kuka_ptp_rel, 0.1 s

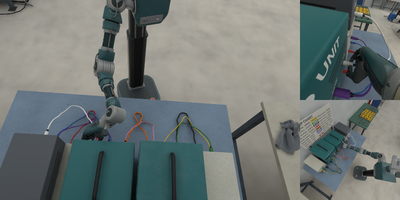R joints 42 24 -13 66 -18 -97 119, 647 -447 144, 43 -21 -87, -46 -89 -1, 1, tips 15 35 106, 18 58 108, 7 45 63, -10 43 56, -22 42 51. Torso joints 784. Base. Camera 973 -333 1108, -44 21 -87, 31 95 8

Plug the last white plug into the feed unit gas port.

PTP_REL {A1 -0.08, A2 0.03, A3 0.02, A4 0.21, A5 0.00, A6 -0.10, A7 -0.02}
GRIP(0.0)
SET_thumb({thumb_x -1.4, thumb_y -11.2, thumb_z 5.2})
SET_index({index_x -3.0, index_y 12.9, index_z 5.0})
SET_middle({middle_x 0.0, middle_y -1.0, middle_z 3.0})
SET_ring({ring_x 0.0, ring_y 0.0, ring_z 2.0})
SET_little({little_x 1.0, little_y -1.0, little_z 5.0})
